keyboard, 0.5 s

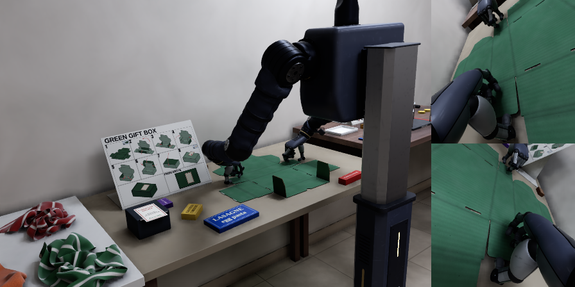R 336 653 1798, -10 99 -3, -95 -10 -31, 28, tips 17 17 107, 17 77 107, 6 44 74, -10 40 66, -21 39 60. L 42 654 1605, 7 99 8, -67 10 -74, 29, tips 16 -17 107, 16 -77 107, 6 -44 74, -10 -40 66, -21 -39 60. Base. Camera 658, -2 28 96, 100 7 0

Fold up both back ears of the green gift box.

R> a2 f7 s2 x2 L> d3 f7 w2 x2 thumb 1 -1 0
